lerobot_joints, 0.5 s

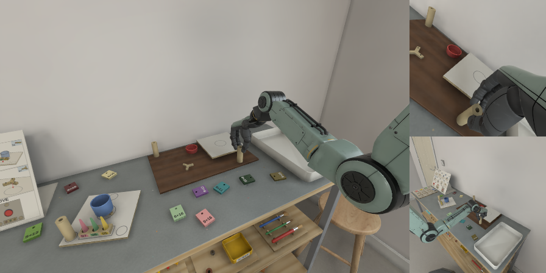R joints 9 9 97 7 -69 -12, 638 -42 83, 0 0 -100, 100 5 0, 17, tips 19 36 148, 31 73 150, 8 71 150, -13 48 72. Torso joints 785. Base. Camera 77 376 500, 81 -36 -46, -43 -90 -5
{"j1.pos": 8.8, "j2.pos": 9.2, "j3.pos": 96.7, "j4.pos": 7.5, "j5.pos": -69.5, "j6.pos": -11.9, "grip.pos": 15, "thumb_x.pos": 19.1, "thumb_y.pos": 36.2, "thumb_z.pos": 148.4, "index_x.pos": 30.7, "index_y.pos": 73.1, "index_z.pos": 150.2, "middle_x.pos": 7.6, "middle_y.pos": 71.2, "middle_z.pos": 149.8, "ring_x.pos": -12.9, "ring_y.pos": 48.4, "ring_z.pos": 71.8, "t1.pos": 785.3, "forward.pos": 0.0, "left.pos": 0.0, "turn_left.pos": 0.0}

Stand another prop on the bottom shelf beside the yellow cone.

{"j1.pos": 3.9, "j2.pos": 8.6, "j3.pos": 103.9, "j4.pos": 4.5, "j5.pos": -75.6, "j6.pos": -6.9, "grip.pos": 1, "thumb_x.pos": 20.1, "thumb_y.pos": 47.2, "thumb_z.pos": 145.4, "index_x.pos": 29.7, "index_y.pos": 66.1, "index_z.pos": 148.2, "middle_x.pos": 7.4, "middle_y.pos": 67.7, "middle_z.pos": 148.6, "ring_x.pos": -13.5, "ring_y.pos": 50.0, "ring_z.pos": 67.8, "t1.pos": 785.3, "forward.pos": 0.0, "left.pos": 0.0, "turn_left.pos": 0.0}
